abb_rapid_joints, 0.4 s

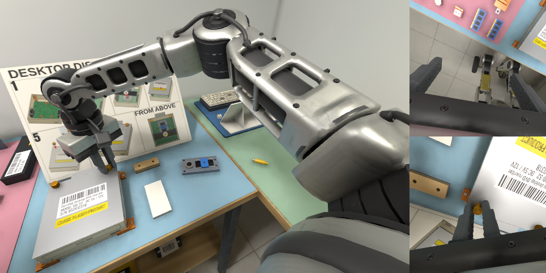R joints 106 15 -114 78 -70 75 35, 503 -60 56, 0 0 -100, -37 93 0, 14. L joints -21 134 42 107 132 -89 40, 371 253 256, 0 0 -100, 0 -100 0, 110. Torso joints 308. Head -40 38. Camera 106 -55 393, 60 -51 -62, -64 -77 0
T_ROB_R: MoveAbsJ [106.1,15.2,-114.3,77.6,-69.6,74.8,34.7], vmax, fine, tool0;
T_ROB_R: g_MoveTo 14.5;
T_ROB_L: MoveAbsJ [-21.2,133.7,41.7,106.8,131.8,-89.1,40.5], vmax, fine, tool0;
T_ROB_L: g_MoveTo 110.0;
Set_torso [307.6];
Set_head [-39.9,38.0];

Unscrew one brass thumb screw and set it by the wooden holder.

T_ROB_R: MoveAbsJ [103.2,16.4,-109.8,77.7,-73.7,77.5,-20.4], vmax, fine, tool0;
T_ROB_R: g_MoveTo 8.3;
T_ROB_L: MoveAbsJ [-21.3,133.6,41.6,106.9,131.7,-88.9,40.5], vmax, fine, tool0;
Set_torso [308.8];
Set_head [-39.8,38.1];
